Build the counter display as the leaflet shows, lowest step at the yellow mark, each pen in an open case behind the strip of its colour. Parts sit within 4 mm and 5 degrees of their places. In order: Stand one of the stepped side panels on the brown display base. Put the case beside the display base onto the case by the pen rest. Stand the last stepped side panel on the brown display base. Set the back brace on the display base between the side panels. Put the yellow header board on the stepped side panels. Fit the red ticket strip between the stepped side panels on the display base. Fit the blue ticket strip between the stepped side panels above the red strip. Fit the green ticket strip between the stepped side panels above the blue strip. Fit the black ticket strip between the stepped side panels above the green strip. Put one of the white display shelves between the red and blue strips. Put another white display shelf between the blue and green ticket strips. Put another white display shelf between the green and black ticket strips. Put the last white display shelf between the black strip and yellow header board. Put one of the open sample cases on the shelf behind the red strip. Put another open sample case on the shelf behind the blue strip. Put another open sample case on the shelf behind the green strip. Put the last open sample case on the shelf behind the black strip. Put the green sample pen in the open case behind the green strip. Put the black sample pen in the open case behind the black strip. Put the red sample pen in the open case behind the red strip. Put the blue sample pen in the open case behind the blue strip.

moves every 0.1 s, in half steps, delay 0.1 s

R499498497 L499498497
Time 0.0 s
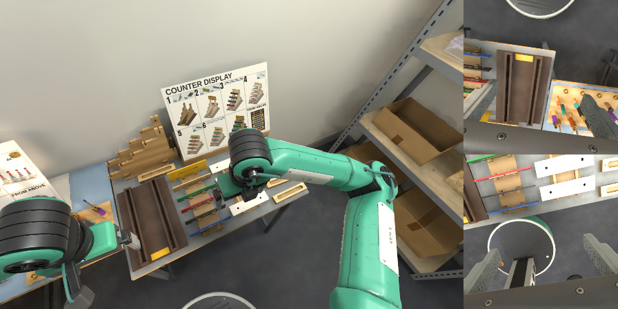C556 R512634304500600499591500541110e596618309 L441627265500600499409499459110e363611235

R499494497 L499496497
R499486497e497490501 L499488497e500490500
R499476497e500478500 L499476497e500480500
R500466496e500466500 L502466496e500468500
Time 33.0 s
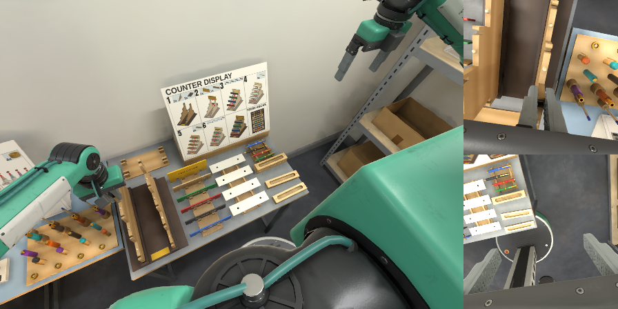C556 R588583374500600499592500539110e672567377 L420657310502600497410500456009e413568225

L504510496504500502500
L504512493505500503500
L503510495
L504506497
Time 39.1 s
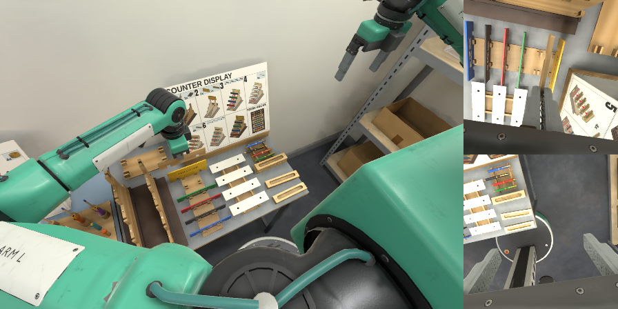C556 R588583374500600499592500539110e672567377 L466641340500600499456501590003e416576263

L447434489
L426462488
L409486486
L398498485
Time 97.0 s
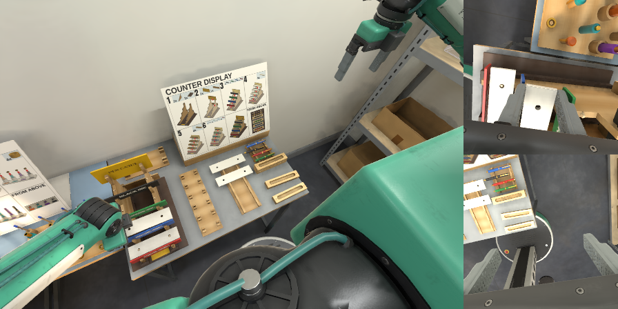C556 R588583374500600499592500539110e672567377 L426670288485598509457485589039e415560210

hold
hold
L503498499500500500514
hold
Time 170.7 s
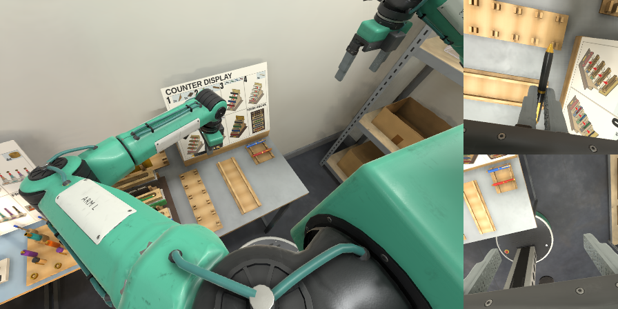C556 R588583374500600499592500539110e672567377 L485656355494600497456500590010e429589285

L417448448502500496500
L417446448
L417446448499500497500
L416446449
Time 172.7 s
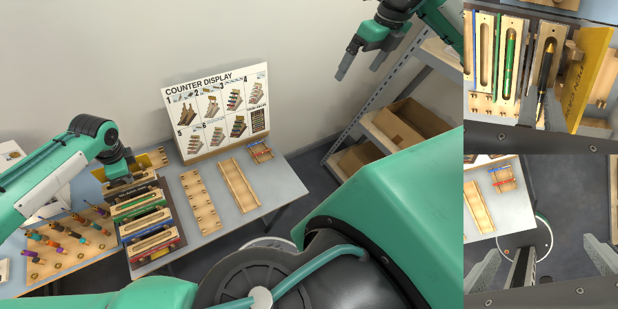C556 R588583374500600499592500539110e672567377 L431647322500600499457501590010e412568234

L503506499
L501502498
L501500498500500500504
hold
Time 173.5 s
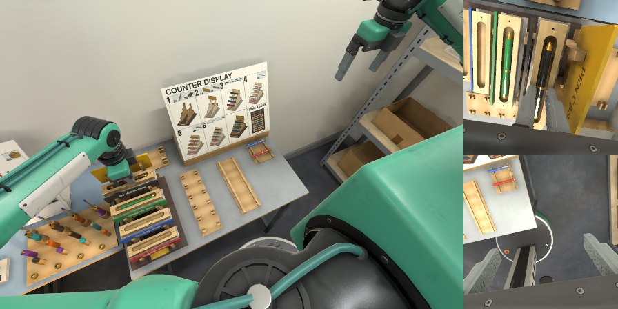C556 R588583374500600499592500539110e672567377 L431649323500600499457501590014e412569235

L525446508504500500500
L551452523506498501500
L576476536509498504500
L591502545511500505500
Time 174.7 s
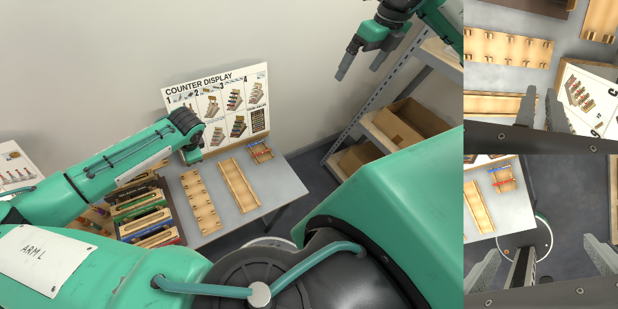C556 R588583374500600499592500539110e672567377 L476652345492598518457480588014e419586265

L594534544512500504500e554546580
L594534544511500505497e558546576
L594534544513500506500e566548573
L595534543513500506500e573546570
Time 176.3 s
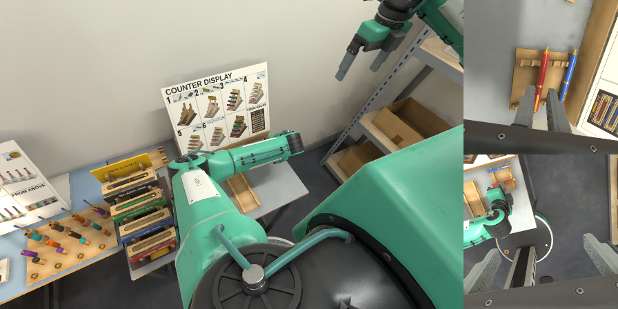C556 R589583374500600499592500539110e672567377 L546688379477587544461451578016e480618310

hold
hold
hold
hold
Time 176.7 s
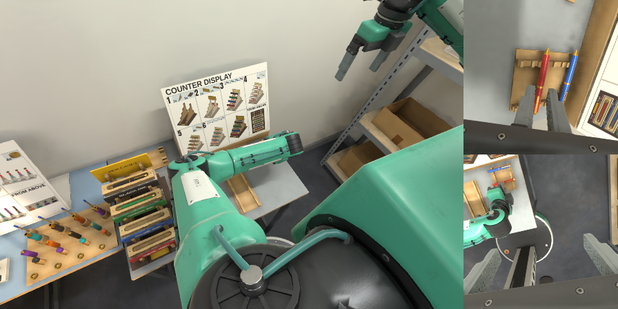C556 R589583374500600499592500539110e672567377 L546688379478587544461451578016e480618309

L496498498
hold
hold
hold
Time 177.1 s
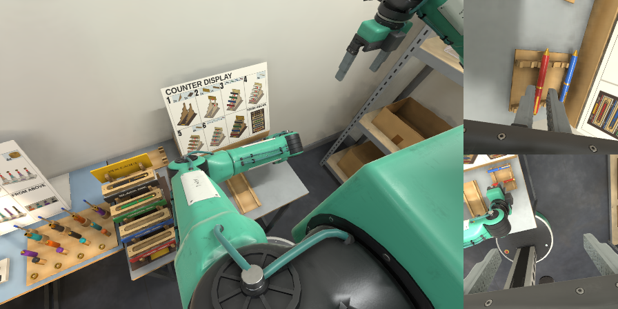C556 R589583374500600499592500539110e672567377 L546688379478587544461451578016e480618309

L494522508501502498500
L489542517
L489534513
L496512504
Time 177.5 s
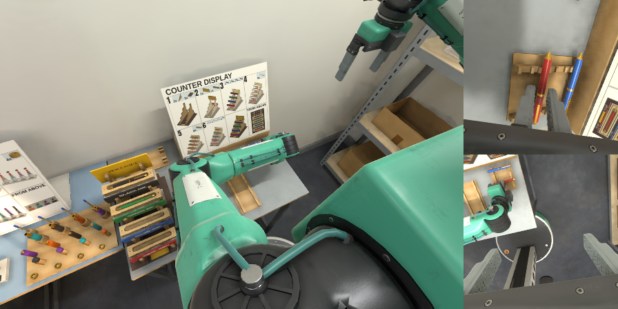C556 R589583374500600499592500539110e672567377 L545694381479587544461451578016e481619309

hold
hold
L499498497500500500493
L498498499
hold
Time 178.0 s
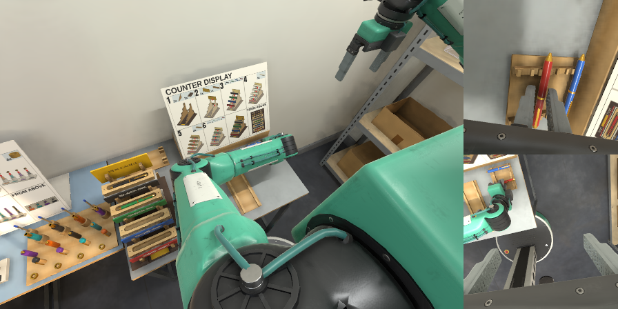C556 R589583374500600499592500539110e672567377 L544695382479587544462451578010e481620309

hold
L499498497
L500498496501500498497
L502498492501500498507
L504498488
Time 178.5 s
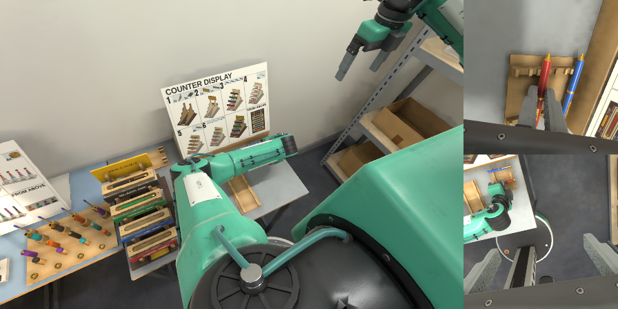C556 R589583374500600499592500539110e672567377 L544695382479587544461451578010e481620309

L504498487
L505498485
L506498483
L505500485
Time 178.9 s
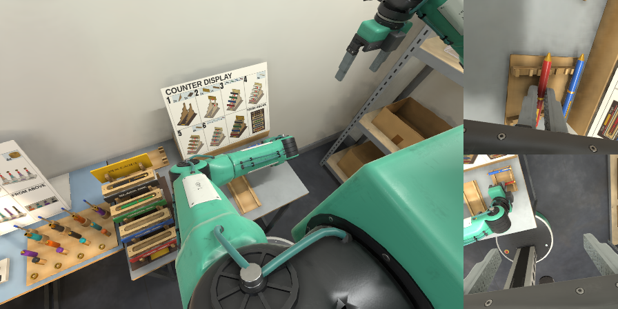C556 R589583374500600499592500539110e672567377 L545695380479587545461451578010e481620308

L504494488e500494504
L500466491
L492438489
L474428471496500498500
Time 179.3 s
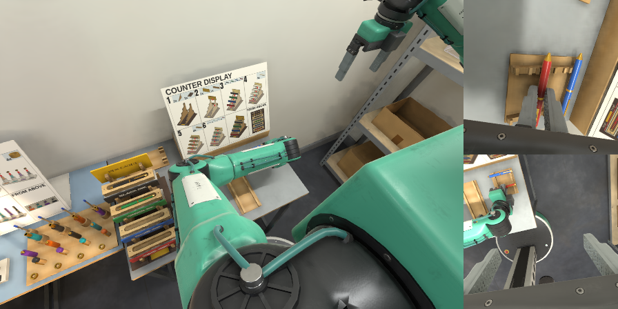C556 R589583374500600499592500539110e672567377 L546692377479587545461451578010e480619308

L452432454494500499500
L434448439491500496500
L426462430489500495500e412476461
L421474425489500495500
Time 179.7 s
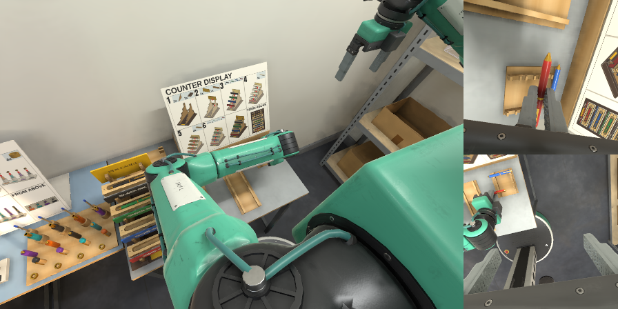C556 R589583374500600499592500539110e672567377 L537679369481589541461455580010e466615304

L422480423488500496500
L420482422489500495500
L420484422489500495500
L418486422489500495500e421464430
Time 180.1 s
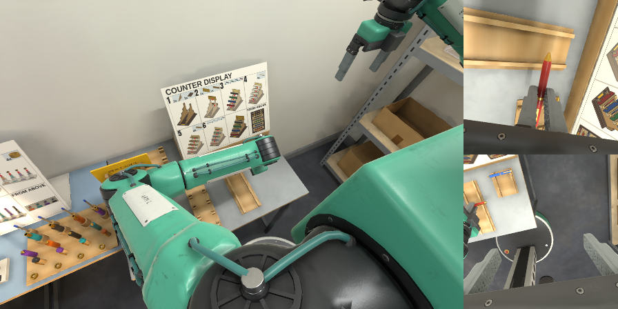C556 R589583374500600499592500539110e672567377 L521674353485593534459462583010e447610292

L420486422489500495500
L419484424489500495500
L420484422489500495500
L422484423488500496500
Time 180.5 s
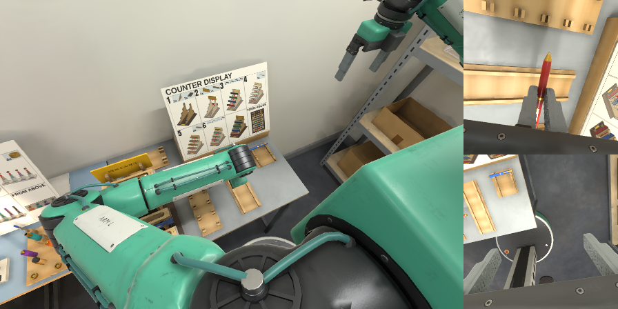C556 R588583374500600499592500539110e672567377 L504671337489596527458471586010e431602275

L421484425488500496500
L423484426489498495500
L421486425489498495500
L422486423489500495500e466432407
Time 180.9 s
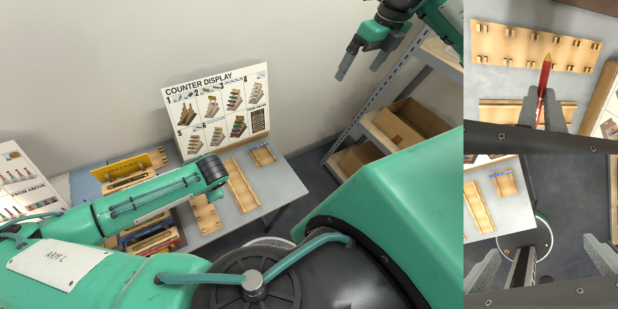C556 R588583374500600499592500539110e672567377 L487667321492598519457479588010e420592255

L422484423489500495500e472426408
L422484423488500496500
L424486424487500496500
L424492424487500494500
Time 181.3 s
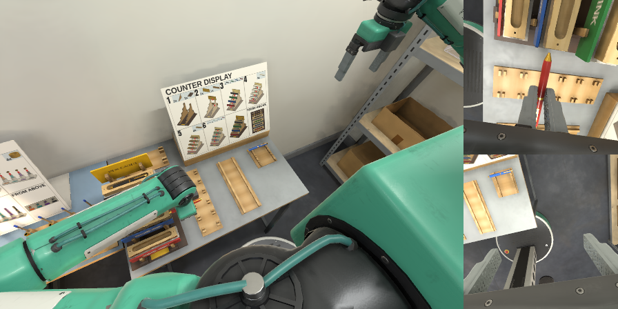C556 R588583374500600499592500539110e672567377 L470664305496599511456488589010e414577235

L422500423489500495500
L426518428489500495500
L434536434491500496500
L456556454494500499500
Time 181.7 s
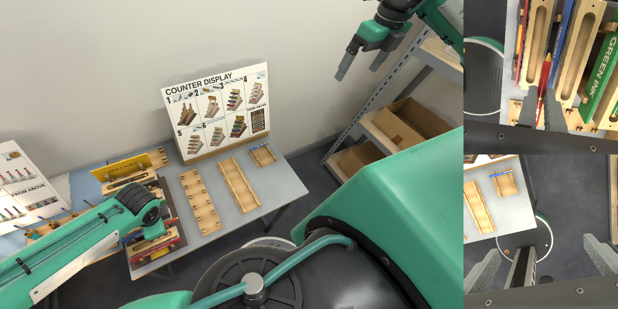C556 R588583374500600499592500539110e672567377 L454665290500600503456497590010e414565217

L475562474496500500500
L491540491
L497512496
hold
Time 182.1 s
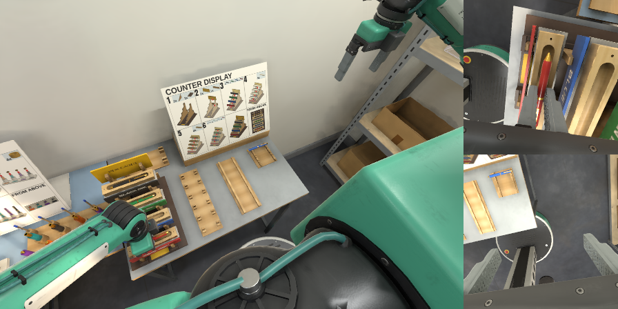C556 R588583374500600499592500539110e672567377 L447676283502600499456501590010e415566216

L504498497
hold
hold
L502498501
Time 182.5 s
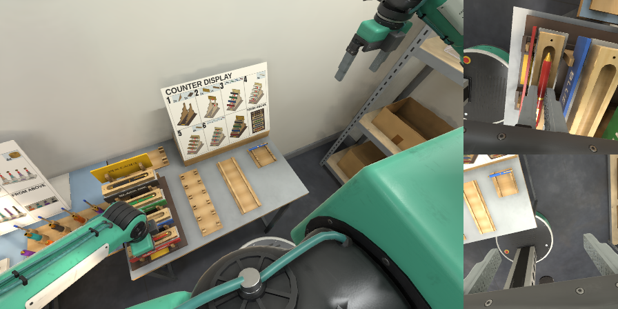C556 R588583374500600499592500539110e672567377 L447676283501600499456501590010e415566215

L504498502
hold
hold
hold
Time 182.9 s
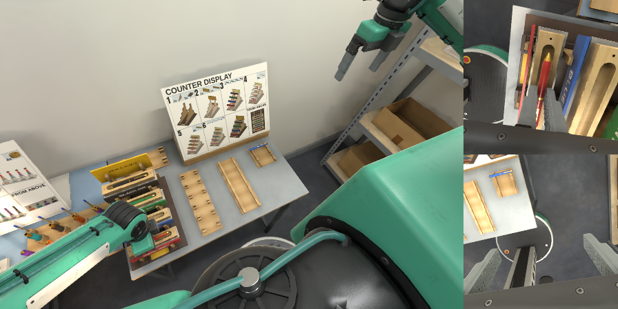C556 R588583374500600499592500539110e672567377 L447676283501600499456501590010e414566216

L504504497
L504510497
L501510498
L501506498
L501502498
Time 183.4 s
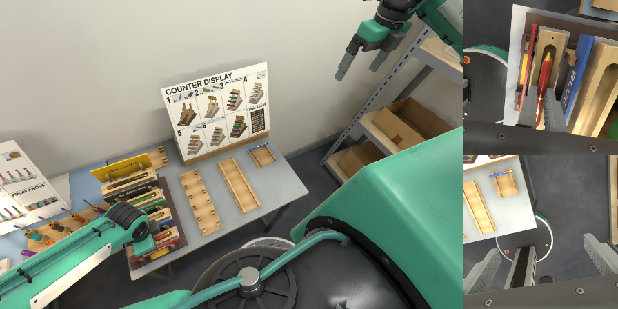C556 R588583374500600499592500539110e672567377 L447678283501600499456501590010e414567216

L501500498502502501514
L501500498500502500504
L501498498500500500500
hold
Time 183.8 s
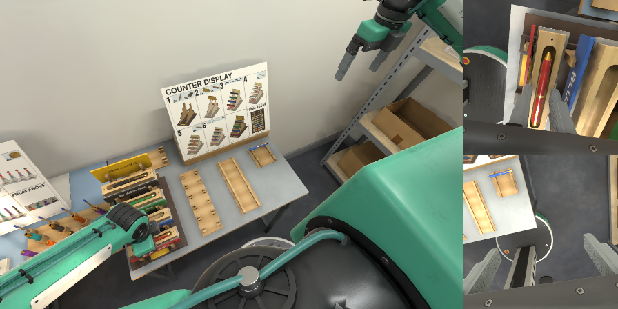C556 R588583374500600499592500539110e672567377 L447679283501600500457501590014e414567217

L502492501
L507464504
L515436514
L532432534
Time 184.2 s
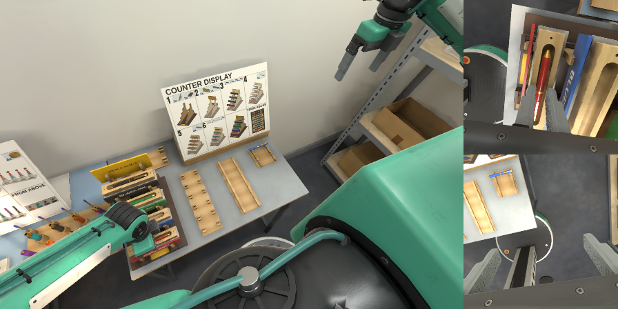C556 R588583374500600499592500539110e672567377 L447676284501600500456501590014e415566216

L549446553
L562470569e492538574
L569490577e492548592
L570504579e499554602
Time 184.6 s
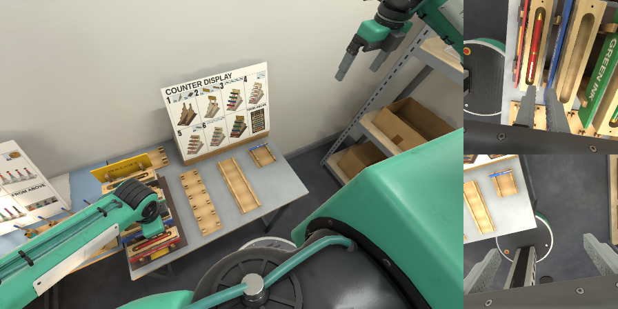C556 R588583374500600499592500539110e672567377 L456665294501600500456501590014e413568222

L571512578
L570516575
L570516575500500500505
L569516577
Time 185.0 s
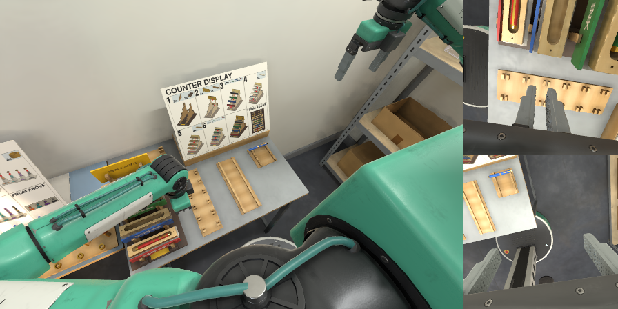C556 R588583374500600499592500539110e672567377 L471667311501600499457501590014e414580244

L569516577
L570516575503500499497
L570516575e542536595
L569516577
